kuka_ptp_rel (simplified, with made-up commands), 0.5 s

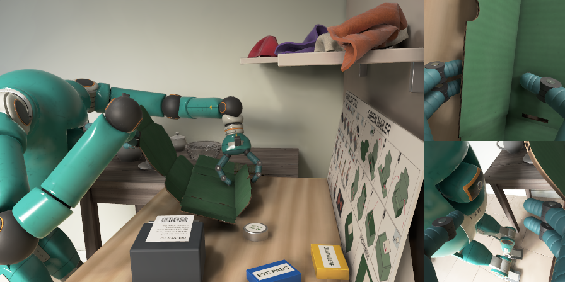R joints 43 54 9 127 -46 91 -114, 290 -142 1012, -41 84 -36, 90 30 -33, 68, tips 0 -44 144, 12 41 145, -12 42 145. L joints 97 39 -60 71 -95 74 -129, 625 15 831, 11 -36 -93, -99 -4 -10, 57, tips 0 37 135, 12 -37 139, -12 -37 138. Torso joints 393. Base. Camera 595 -1070 1192, -5 98 -21, 100 4 -4

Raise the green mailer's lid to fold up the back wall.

R: PTP_REL {A1 12.19, A2 4.31, A3 -5.59, A4 -6.16, A5 -16.98, A6 -3.87, A7 1.41}
R: GRIP(70.4)
R: SET_index({index_x 0.0, index_y 1.0, index_z 0.3})
L: PTP_REL {A1 0.05, A2 -0.01, A3 -0.01, A4 0.03, A5 -0.02, A6 0.02, A7 0.06}
L: GRIP(62.8)
L: SET_thumb({thumb_x 0.0, thumb_y 1.0, thumb_z -0.1})
